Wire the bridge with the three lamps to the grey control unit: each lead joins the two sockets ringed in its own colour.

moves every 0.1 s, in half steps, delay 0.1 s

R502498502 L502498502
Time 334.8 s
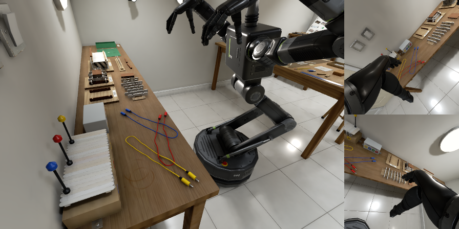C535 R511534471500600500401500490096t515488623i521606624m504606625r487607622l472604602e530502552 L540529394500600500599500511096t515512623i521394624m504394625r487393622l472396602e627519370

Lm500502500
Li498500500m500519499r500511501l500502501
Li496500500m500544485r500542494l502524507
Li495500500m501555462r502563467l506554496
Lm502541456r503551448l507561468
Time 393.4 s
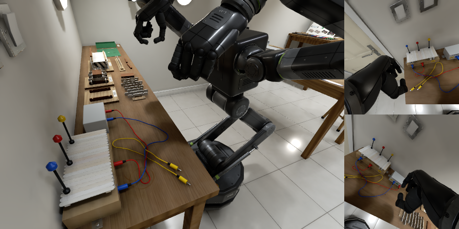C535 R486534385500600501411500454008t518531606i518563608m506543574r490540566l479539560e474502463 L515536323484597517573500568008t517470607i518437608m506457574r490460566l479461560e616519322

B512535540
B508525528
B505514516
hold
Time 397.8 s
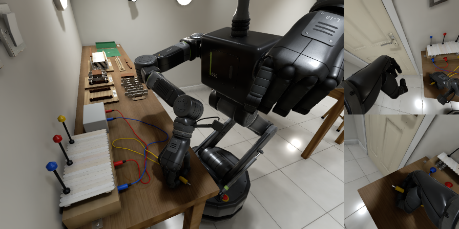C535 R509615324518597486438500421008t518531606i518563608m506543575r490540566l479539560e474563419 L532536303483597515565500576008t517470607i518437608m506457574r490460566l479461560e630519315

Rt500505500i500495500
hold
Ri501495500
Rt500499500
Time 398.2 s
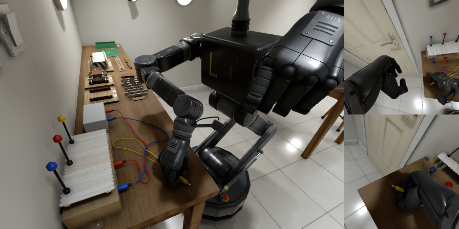C535 R508615324518597486438500421002t518535606i518559608m506543574r490540566l479539560e474563419 L532536304483597515565500576008t517470607i518437608m506457574r490460566l479461560e630519315

Rt500499499i500497498m500500499l500500499
Rt500503497i500496497m500500497r500500497l500500497
Rt501507496i501494496l501500497
Ri501495497m500500497r500500497
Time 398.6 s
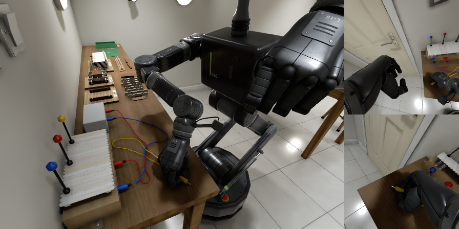C535 R508615324518597486438500421001t518534605i519557607m506543573r490540564l478539558e474563419 L532536303483597515565500576008t517470607i518437608m506457574r490460566l479461560e630519315

Rt501507497i501493497m500500497r500500497l501501498
Rt501504499i501496499m500500497l500500498
Rt500502500i500498500m500500497r500500497l500500498
Rm500500497r500500497l500500498
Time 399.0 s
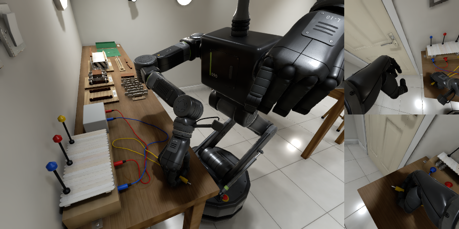C535 R508615324518597486438500421000t518535605i519557608m507543569r490540561l479540555e474563419 L532536304483597515565500576008t517470607i518437608m506457574r490460566l479461560e630519315

Rm500500497r500501498l500501498
hold
hold
R500498500m500501499r499501499
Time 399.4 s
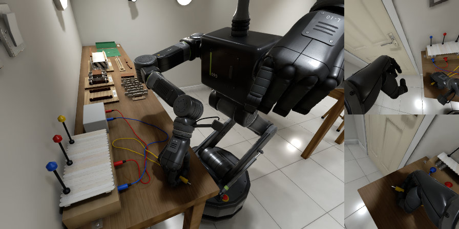C535 R508615324518597486438500421001t518535606i518557608m507543566r490541559l479541553e474563419 L532536304483597515565500576008t517470607i518437608m506457574r490460566l479461560e630519315

hold
hold
hold
R497486506
R494472511500504500500
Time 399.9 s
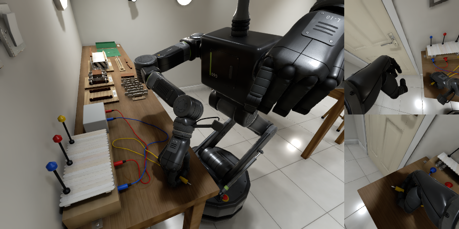C535 R508615324518597486438500421001t518535606i518557608m507544565r490541558l478541553e474562419 L532536304483597515565500576008t517470607i518437608m506457574r490460566l479461560e630519315

R486462522501520504500t501504499i501496498r500501500
R483462532501538508500
R475466541500550510500
R470470548502554511500t500504498r500501499
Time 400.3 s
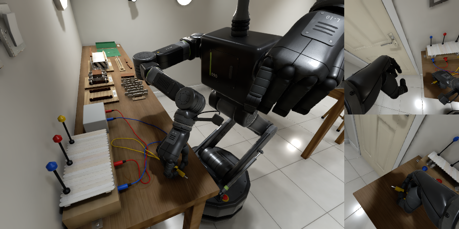C535 R505608328512598484425498434001t518535606i519557608m507544565r490542558l478541553e473557419 L532536304483597515565500576008t517470607i518437608m506457574r490460566l479461560e630519315

R463474557502554512500t501505498i501495498m500500499l500501499
R457476564502554512500t501506497i501494497r500501498
R450480571502556512500i501493496m500501498l500501498e495496505
R448484573502556511500t501507497i501493496e493502507
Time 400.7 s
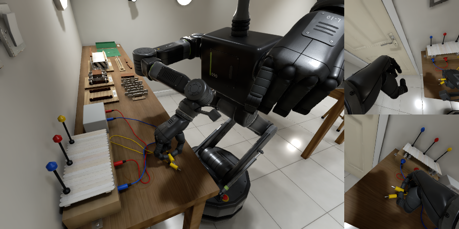C535 R497603340497598483406492467001t518535606i519557608m507544564r490543557l478542552e472555420 L532536303483597515565500576008t517470607i518437608m506457574r490460566l479461560e630519315

R445488576502556511500i501492496e490490511
R441490578502556511500e488476512
R439490579502556512500e488460512
R439496579504556511500t500508496e490440513
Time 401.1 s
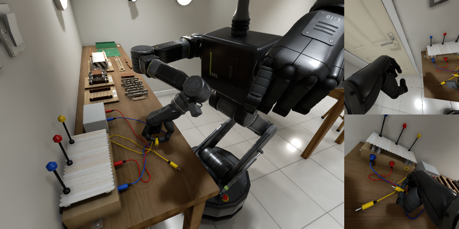C535 R485601355484598487401485505001t518535606i519556608m507545563r490543556l478542551e469550423 L532536304483597515565500576008t517470607i518437608m506457574r490460566l479461560e630519315

R439498577504556511500e496430510
R438498575502556512500e501436508
R440502572502556512500e503448507
R441504566502556511500e503460505
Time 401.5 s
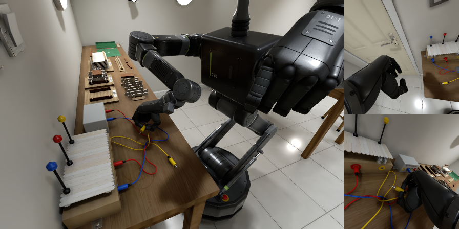C535 R474601369474596496410477538001t518535606i519556608m507545563r490543556l478542551e469540425 L532536303483597515565500576008t517470607i518437608m506457574r490460566l479461560e630519315

R444506558502556511500e506474499
R447510552502556511500e507484497
R453512543502554511500t501505498i501495497e510494489
R456516536502554511500t501503499i501497498e513504484
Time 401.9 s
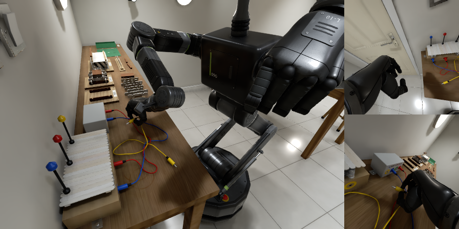C535 R460603383467594510437470572001t518535606i518556608m507545563r490543556l478542551e470534425 L532536303483597515565500576008t517470607i518437608m506457574r490460566l479461560e630519315

R460518524503546509500m500499501l501500501e511514483
R465520515501532506500i501496498r500500501l501499501e509520483
R480516509499518504500t500504498
hold
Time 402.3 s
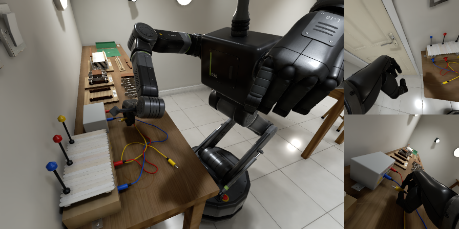C535 R453607387466592521461466586001t518535606i519557608m507545564r490543557l478542551e471536423 L532536303483597515565500576008t517470607i518437608m506457574r490460566l479461560e630519315

Rt500503499
Rm500500501
hold
R490500498500496500500l500500501
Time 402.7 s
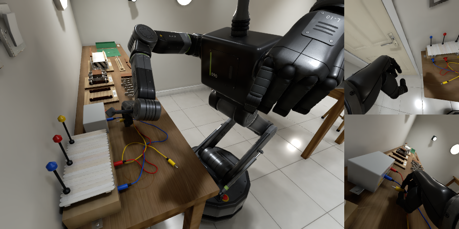C535 R452608388466592522464466587001t518535606i519557608m507544564r490543557l479541552e471537423 L532536304483597515565500576008t517470607i518437608m506457574r490460566l479461560e630519315

R475504492500492500500e496516501
R467504489500490500500e494522501
R471502489e496520499
R477498492e501512496
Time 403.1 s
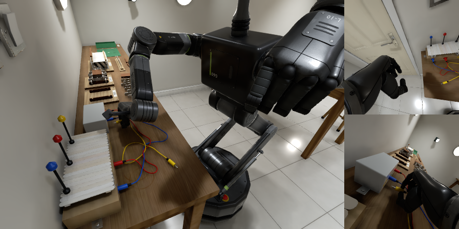C535 R447609385465592520460466585001t518535606i519557608m507544565r490543557l478541553e470540423 L532536303483597515565500576008t517470607i518437608m506457574r490460566l479461560e630519315

R485498496e501510496
R490498498
R492498499
R494496501500500502500
